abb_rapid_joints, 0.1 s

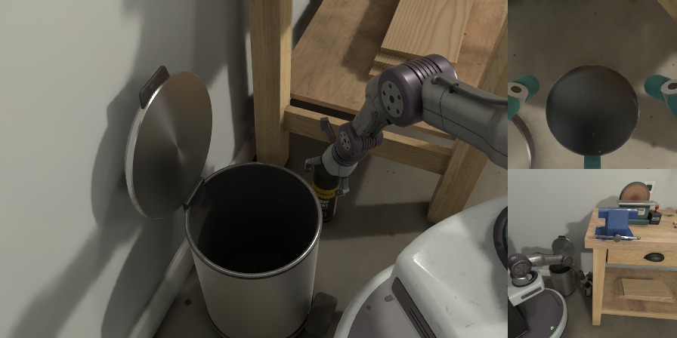R joints -1 103 57 -2 120, 536 11 184, 38 1 -92, -44 -88 -19, 88, tips 0 -51 123, 44 25 123, -43 25 123. Torso joints 240. Camera -79 404 1086, 60 -20 -78, -37 -93 -4
MoveAbsJ [-1.3,102.8,57.0,-2.3,119.9], vmax, fine, tool0;
g_MoveTo 87.5;
Set_thumb [0.0,-51.2,123.2];
Set_index [43.7,25.2,123.2];
Set_middle [-43.1,24.9,123.1];
Set_torso [239.6];

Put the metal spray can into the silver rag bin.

MoveAbsJ [-1.3,112.0,42.3,2.9,120.0], vmax, fine, tool0;
g_MoveTo 84.9;
Set_thumb [0.0,-54.9,123.2];
Set_index [39.7,23.2,123.2];
Set_middle [-39.1,21.8,123.1];
